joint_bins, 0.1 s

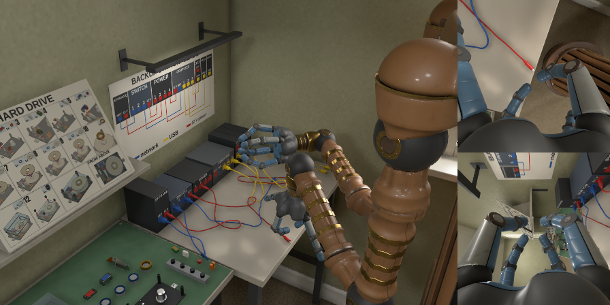R joints 90 -30 -55 121 64 -86 147, 634 -128 284, 75 66 0, -47 53 -70, 43, tips 0 -31 179, 31 0 179, 0 31 179, -31 0 179. L joints -26 -3 -14 121 4 -107 103, 417 -69 65, 9 -18 -98, -47 -87 11, 22, tips 0 21 163, 146 0 157, 0 -21 163, -146 0 158. Torso joints 458. Base. Camera -13 1035 1011, 45 -74 -49, -85 -52 0

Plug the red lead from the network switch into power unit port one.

128 128 128 128 128 128 128 55 128 128 128 128 128 128 128 128 128 128 128 128 127 130 127 124 127 128 129 29 128 128 128 128 128 128 128 128 128 128 128 128 128 128 128 128
